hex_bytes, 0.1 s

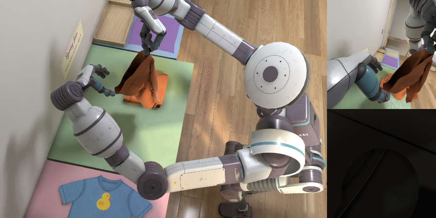R 1 1098 924, -24 84 -49, 85 -6 -53, 0, tips 11 63 146, 28 53 149, 9 56 79. L -152 1211 850, 63 74 23, 34 0 -94, 79, tips 21 -8 154, 30 -108 155, 6 -108 154. Base. Camera 2389, 5 85 52, 100 -6 0

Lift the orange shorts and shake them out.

800800800800800800FFF800800800800800800800800800800800800800800800549800800800800800800800800800800800800
